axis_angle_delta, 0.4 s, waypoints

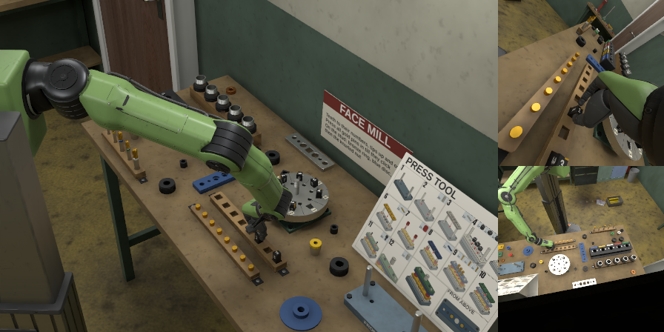R 195 -551 852, 10 -14 -99, 82 57 0, 11, tips 15 28 124, 15 65 126, 6 43 74, -10 40 66. Base. Camera -1043 -579 2063, 78 3 -62, 4 -100 -1

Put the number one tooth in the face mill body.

position: 0.0 0.0 -0.6; rotation: -0.57 -0.24 -0.79 1.7; gripper: 0.0; thumb: 0.0 0.6 0.0; index: 0.1 -0.9 0.0; middle: 0.0 0.0 -0.1; ring: 0.0 0.0 0.0
base: 0.0 0.0 0.0
